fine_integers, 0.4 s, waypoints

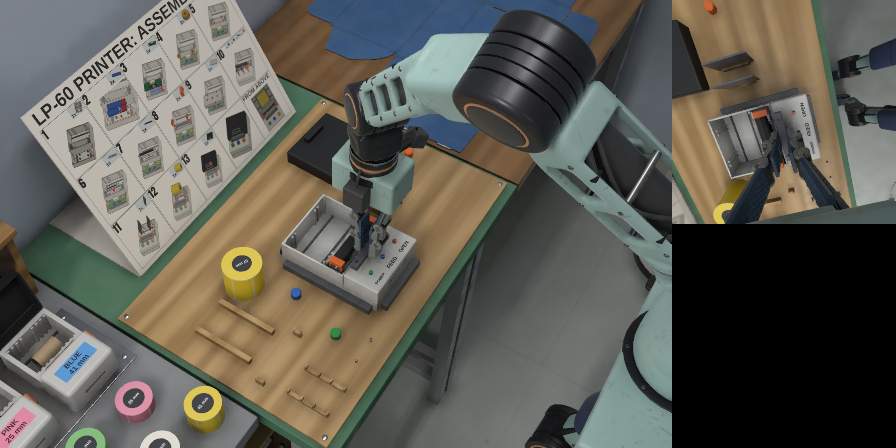R 478 -35 73, 0 0 -100, -100 2 0, 11. Base. Camera 120 628 1093, 32 -52 -79, -85 -53 0
47824,-3494,7264,-22021,22379,-56,1077,0,0,0

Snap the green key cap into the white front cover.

47826,-3492,7164,-22037,22391,-48,2577,1,0,0
